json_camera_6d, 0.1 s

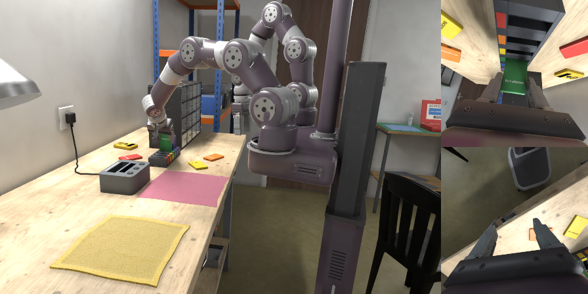R 97 -71 1319, 4 97 22, -53 21 -82, 76. L -230 -36 1264, 4 49 87, -98 -15 13, 51. Base. Camera 562, 4 -96 -27
{"right": {"position": [0.097, -0.071, 1.319], "rotation": [0.850, 0.082, -0.521, -0.525, 0.211, -0.824], "gripper": 0.076}, "left": {"position": [-0.230, -0.036, 1.264], "rotation": [-0.192, 0.858, -0.476, -0.980, -0.147, 0.131], "gripper": 0.051}, "base": [0.000, 0.000, 0.000]}

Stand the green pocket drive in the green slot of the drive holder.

{"right": {"position": [0.098, -0.071, 1.319], "rotation": [0.850, 0.082, -0.521, -0.525, 0.210, -0.824], "gripper": 0.076}, "left": {"position": [-0.233, -0.026, 1.266], "rotation": [-0.153, 0.863, -0.481, -0.985, -0.093, 0.146], "gripper": 0.041}, "base": [0.000, 0.000, 0.000]}
